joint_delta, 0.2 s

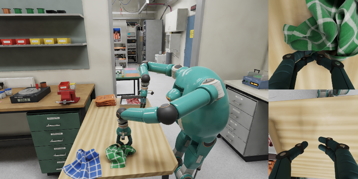R joints 88 66 -78 133 82 -84 -3, 348 -178 135, 11 -7 -99, 1 100 -7, 28, tips 0 -23 145, 12 22 147, -12 22 147. L joints 80 45 -81 80 -94 74 42, 513 164 15, -3 0 -100, 99 -16 -3, 0, tips 0 4 141, 12 -9 144, -12 -4 143. Torso joints 480. Base. Camera 535 974 668, -10 -94 -32, -99 11 -2

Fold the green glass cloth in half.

R501500500500500500500499t500500500i500500500m500500500 L501501500503500500501500t500480487i500521490m500515492 B500500500
